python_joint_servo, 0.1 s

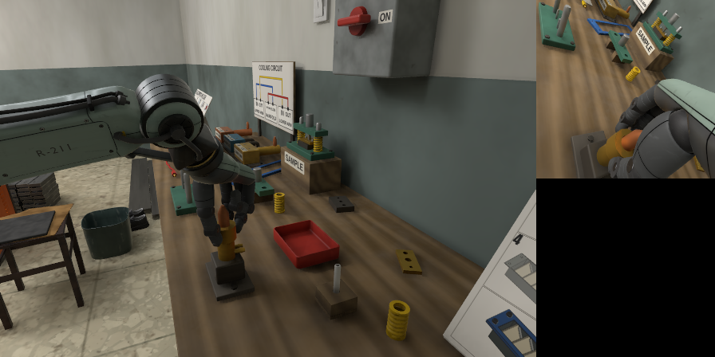R joints -21 4 93 25 -69 -46, 501 261 109, 1 0 -100, 45 89 0, 32, tips 19 30 148, 32 81 150, 8 80 149, -13 51 67. Torso joints 827. Camera 562 -252 396, 4 93 -35, 100 -5 -3
arm.servo_j([-0.364, 0.062, 1.622, 0.440, -1.202, -0.799])
arm.gripper.move(0.032)
arm.move_thumb(0.019, 0.030, 0.148)
arm.move_index(0.032, 0.081, 0.150)
arm.move_middle(0.008, 0.080, 0.149)
arm.move_ring(-0.013, 0.051, 0.067)
torso.move(0.827)

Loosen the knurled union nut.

arm.servo_j([-0.318, 0.146, 1.518, 0.577, -1.362, -1.124])
arm.gripper.move(0.017)
arm.move_thumb(0.023, 0.058, 0.140)
arm.move_index(0.029, 0.065, 0.146)
arm.move_middle(0.008, 0.068, 0.144)
